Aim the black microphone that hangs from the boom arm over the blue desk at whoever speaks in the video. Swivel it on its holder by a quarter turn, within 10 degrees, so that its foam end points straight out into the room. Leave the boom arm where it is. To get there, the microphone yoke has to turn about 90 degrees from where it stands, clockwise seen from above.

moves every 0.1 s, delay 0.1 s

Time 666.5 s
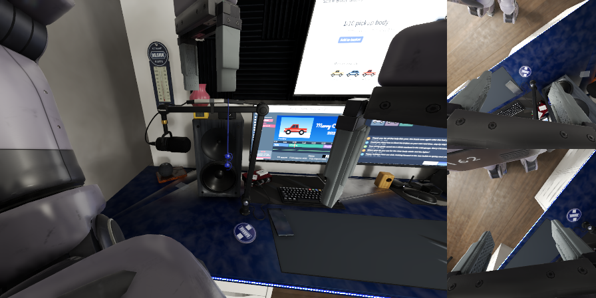C523 R534527269499600500437500578094e569486207 L492503317500600499436501577094e431482302

hold
L499503502501497498500
L497507506502493496500e488508505
L494511512504488492500
L492516518506484489500
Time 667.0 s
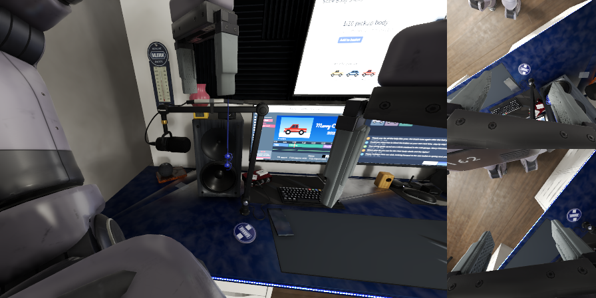C523 R534527269499600500437500578094e569486207 L491505320506600503429503571094e426485303

L490520522508479487500
L489522524509476485500
L488522526510475484500
L488522527510475484500
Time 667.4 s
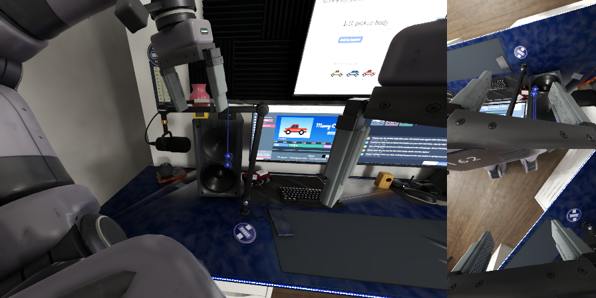C523 R534527269499600500437500578094e569486207 L487514330524595520411513544094e412495303

L488521527509475484500e470529495
L487521528510474484500e472529493
L486521528510474484500e475528491
L486521528510475484500e478525489
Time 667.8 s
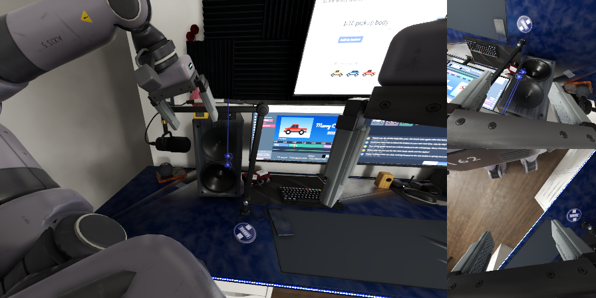C523 R534527269499600500437500578094e569486207 L482524342533583544406531512094e400508301

L486520528509475484500e482521486
L485519528509474484500e485515483
L484519528510474484500
L484519528510474484500
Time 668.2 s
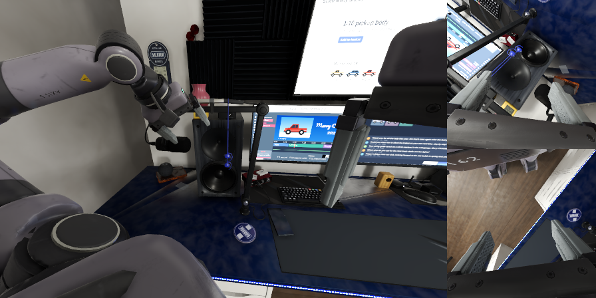C523 R534527269499600500437500578094e569486207 L476532354531568567417554484094e393515295

L483519528510475484500
L483518529510475484500
L483518529509474484500
L483518528509474484500
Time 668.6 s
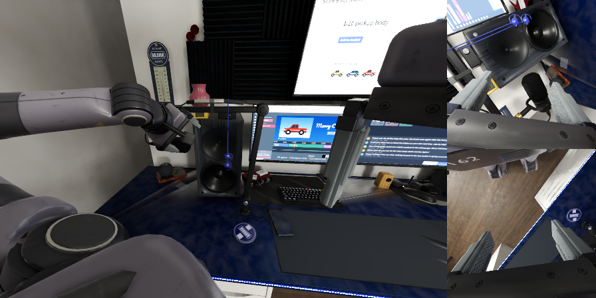C523 R534527269499600500437500578094e569486207 L468542368515550585446576465094e393515293

L483519528510474484500
L483518528510474484500
L483517527510475485500
L484515525509477486500
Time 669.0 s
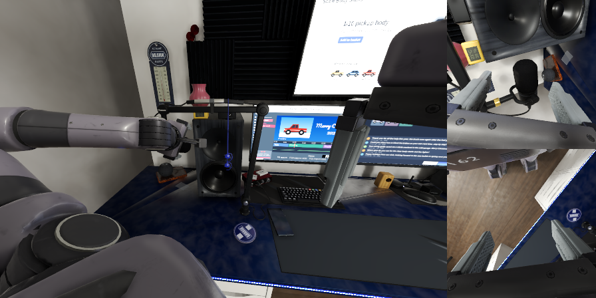C523 R534527269499600500437500578094e569486207 L462548378494538592475589462094e397518306

L487512520507481488500
L491510514505486491500
L495506508504492495500
hold
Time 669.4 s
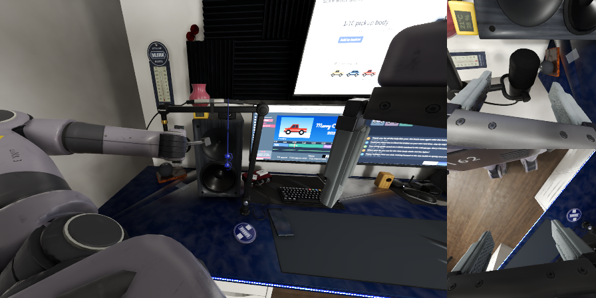C523 R534527269499600500437500578094e569486207 L458553385480533592496594466094e400523315

L499500500500499500500
hold
hold
L499503509499500500500
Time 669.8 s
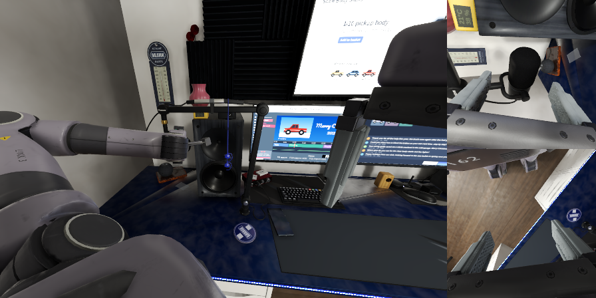C523 R534527269499600500437500578094e569486207 L458553385479533592496594466094e401523316

L497509522497501500500
L495514534496501500500
L494517541496501500500
L494517540497501500500
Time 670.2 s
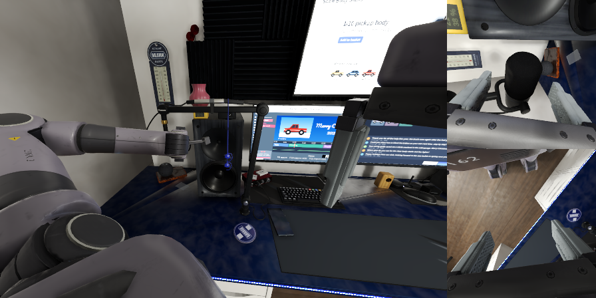C523 R534527269499600500437500578094e569486207 L456558398480537591496592461094e402525319

L493515535498501500500
L494511526
L496507517500500500460
L498504509500500500460
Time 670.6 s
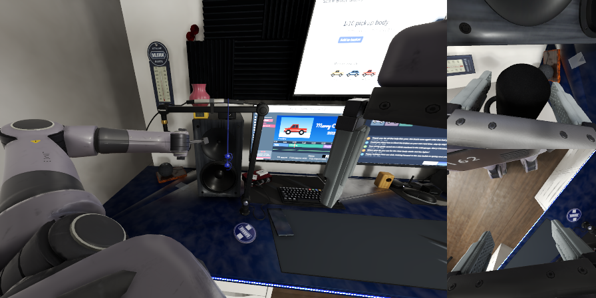C523 R534527269499600500437500578094e569486207 L454563409480539590496591460094e404528323

L500502504500500500460
hold
hold
L500499500500500500460
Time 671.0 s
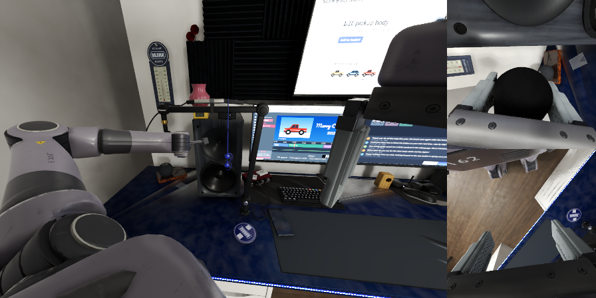C523 R534527269499600500437500578094e569486207 L454564410480539590496591460073e405529323

L500499500500500500490
L500499500500500500490
L500499500500500500490
hold
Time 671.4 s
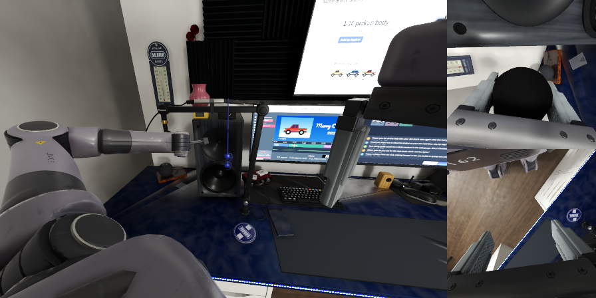C523 R534527269499600500437500578094e569486207 L454564410480539590496591460073e405529323

hold
hold
hold
hold
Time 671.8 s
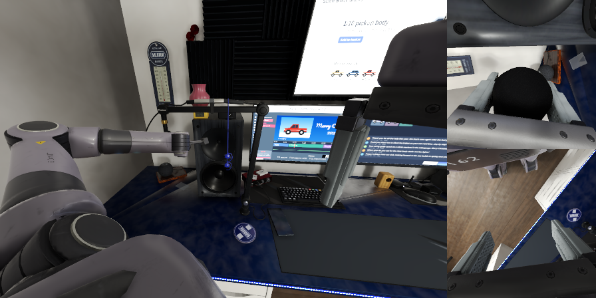C523 R534527269499600500437500578094e569486207 L454564410480539590496591460073e405529323

L500498500
hold
hold
hold
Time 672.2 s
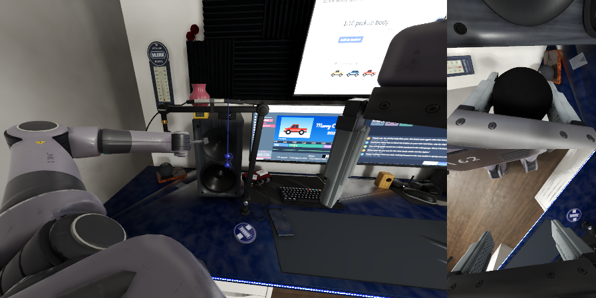C523 R534527269499600500437500578094e569486207 L454564410480539590496591460073e405529323

L500499499500501500500
L501499497500505500500
L501499494500511500500
L501499492500515500500
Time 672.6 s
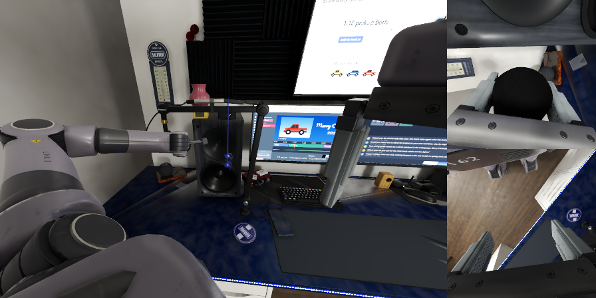C523 R534527269499600500437500578094e569486207 L454563409487539591493591460073e403526320

L501499490500518500500
L500499489500519500500
L499499488500519500500
L498500489500518500500e488494474
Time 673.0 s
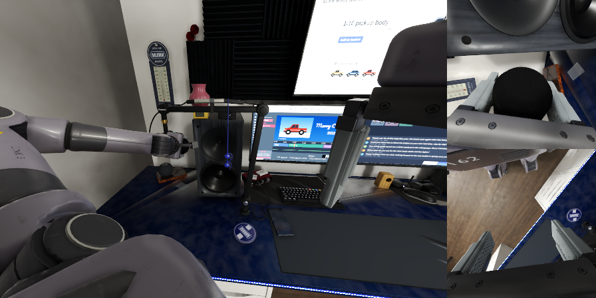C523 R534527269499600500437500578094e569486207 L455563405512539591482591464073e398518308

L497500489500518500500e486502475
L496501489499518500500e487505477
L495501489499518501500e491502480
L494502489499518501500e496494483
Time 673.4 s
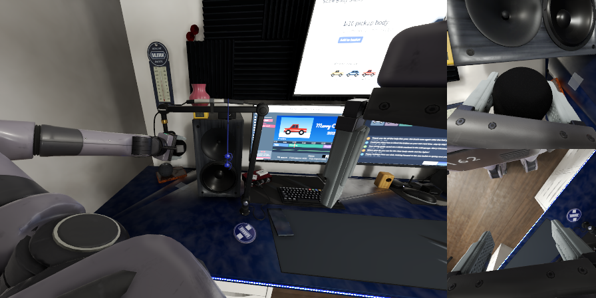C523 R534527269499600500437500578094e569486207 L454563400540539583472591471073e393519299

L494501490499518500500
L493501490499518500500
L492501491500518501500e514474501
L491501491500518501500e514479505
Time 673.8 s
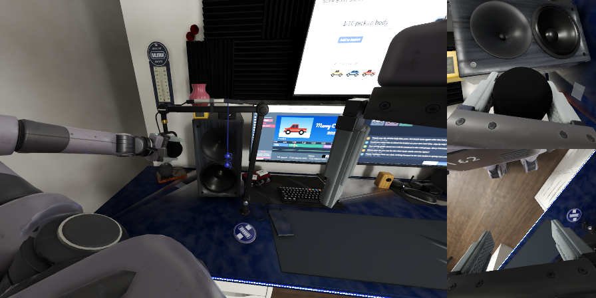C523 R534527269499600500437500578094e569486207 L452563397559538571465592480073e395512296

L491501492499518501500
L490501492499518501500e512488513
L490501493499518501500e513491517
L490502493499518501500e514494520
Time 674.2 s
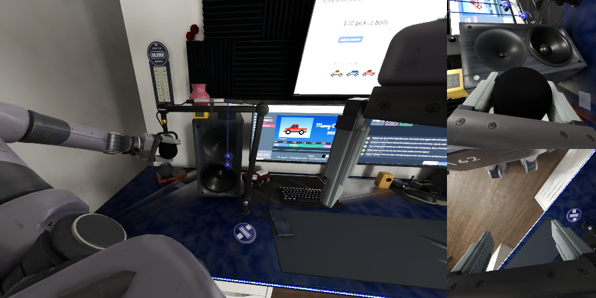C523 R534527269499600500437500578094e569485207 L449564393576537553460592492073e400508301

L489502494499519501500e515497524
L488502494499519501500e516500527
L488502495499518501500e516503527
L489502496498515500500e512508523
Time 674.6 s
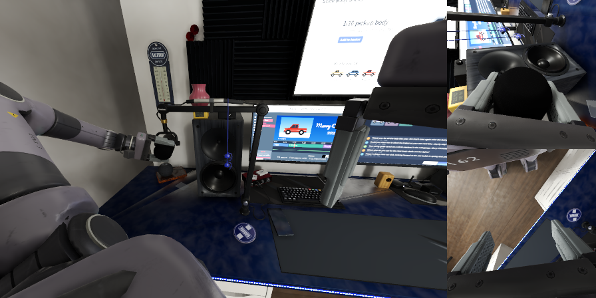C523 R534527269499600500437500578094e569486207 L445564391588537531459591506073e405508311

L490502498498512500500e509509519
L493501499498507500500
hold
hold
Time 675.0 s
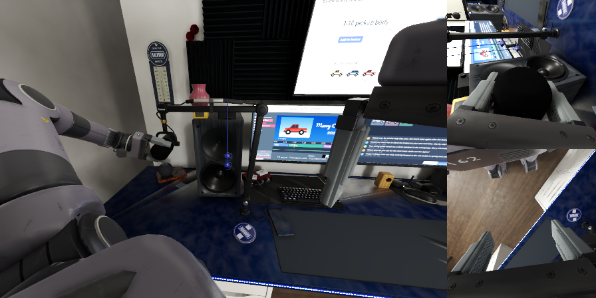C523 R534527269499600500437500578094e569485207 L443564390591537520460591511073e408511316

hold
L500500500500500500500
hold
hold
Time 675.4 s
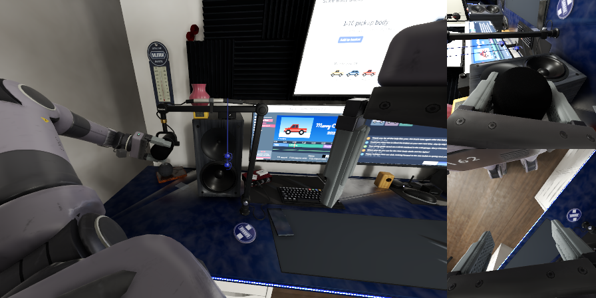C523 R534527269499600500437500578094e569486207 L444564390591537521460591512073e408511316

hold
L500500500500500500500
hold
hold
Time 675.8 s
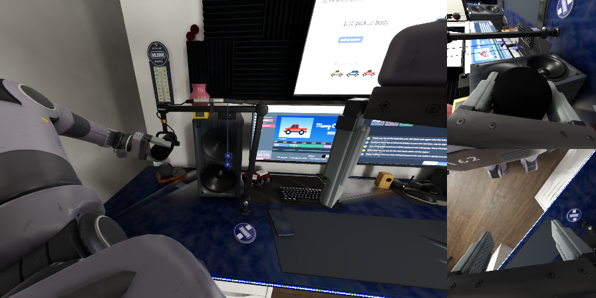C523 R534527269499600500437500578094e569486207 L443565390591536521460591513073e408511316

hold
L500499500499500500521
hold
hold
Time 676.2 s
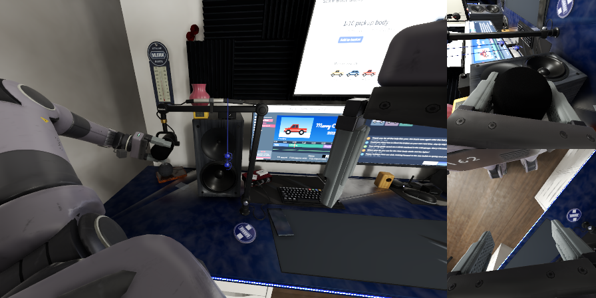C523 R534527269499600500437500578094e569486207 L443565391591536521460591513073e408511316

hold
L500501499
hold
L498500499
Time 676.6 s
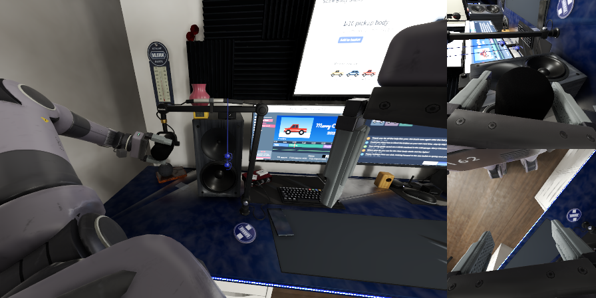C523 R534527269499600500437500578094e569486207 L444564390591537521461591512094e408511316

L488496498498499500500
L476491496498497500500
L464485493500495500500
L457481491503493499500
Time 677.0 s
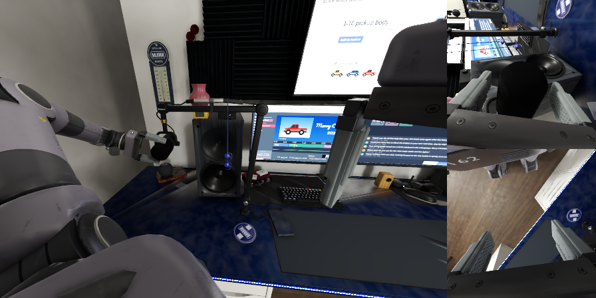C523 R534527269499600500437500578094e569486207 L434561389590537524460591509094e407509314

L453480491504492499500
L454481492504492499500
L459483494503492499500
L470488495502493499500
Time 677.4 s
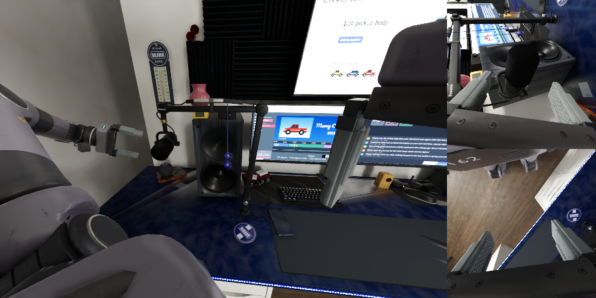C523 R534527269499600500437500578094e569486207 L415553386587534537460591509094e403509308

L484493497502496500500
hold
hold
hold
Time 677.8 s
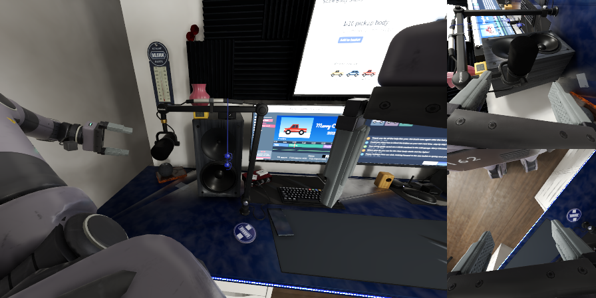C523 R534527269499600500437500578094e569486207 L411551385585533540460591510094e402508306

hold
hold
L501501501
hold
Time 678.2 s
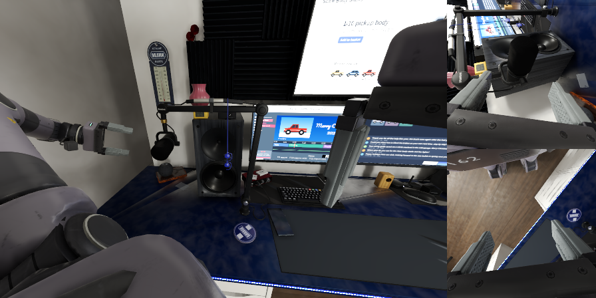C523 R534527269499600500437500578094e569486207 L411551385585533540460591510094e402508306

L500501500
hold
hold
hold
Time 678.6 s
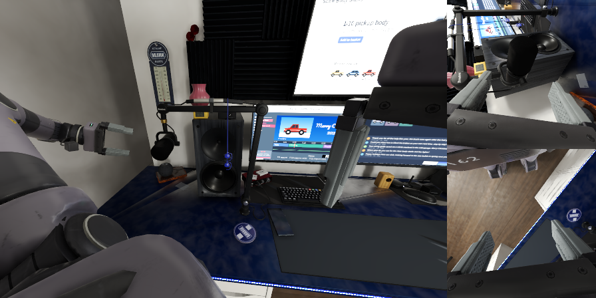C523 R534527269499600500437500578094e569486207 L411551385585533540460591510094e402509306

hold
hold
hold
hold
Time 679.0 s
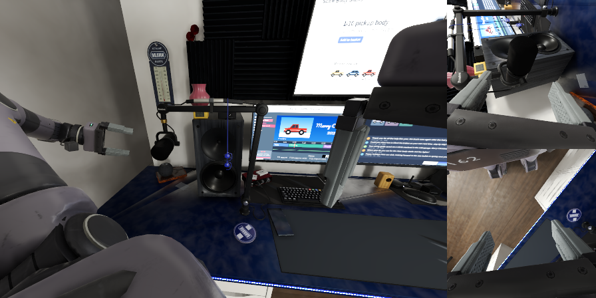C523 R534527269499600500437500578094e569486207 L411551385585533540460591510094e402509306

hold
hold
hold
hold
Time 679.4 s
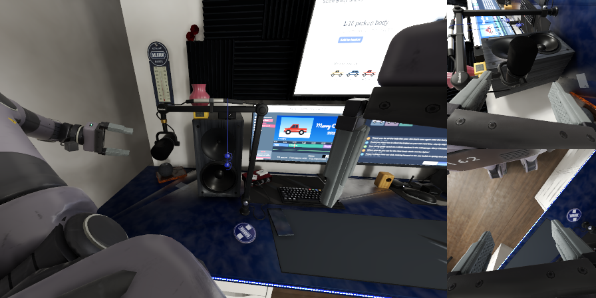C523 R534527269499600500437500578094e569486207 L411551385585533540460591510094e402509306

hold
hold
hold
hold
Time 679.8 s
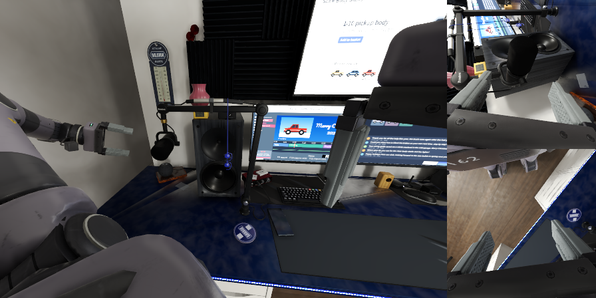C523 R534527269499600500437500578094e569486207 L411551385585533540460591510094e402509306

done
